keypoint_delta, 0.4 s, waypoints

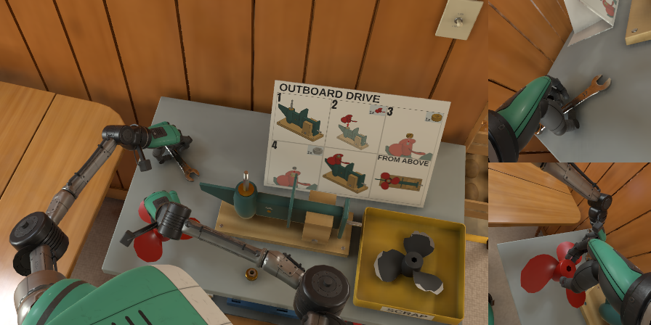R -207 1311 623, 0 100 0, -44 0 90, 38, tips 15 20 124, 24 74 125, 6 72 125, -10 41 56, -22 41 52. L -196 1415 882, 13 99 7, -85 15 -50, 15, tips 18 -26 106, 17 -68 108, 7 -43 74, -10 -40 66, -22 -39 60. Base. Camera 1417, 0 86 52, 100 1 0

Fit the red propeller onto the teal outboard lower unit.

R545414481493500512506500486t501520496i499489498m499490497r499502499l500500500 L501500499496500497504499502t500500500i501500500m500500500r500500500l500499499 B500500500
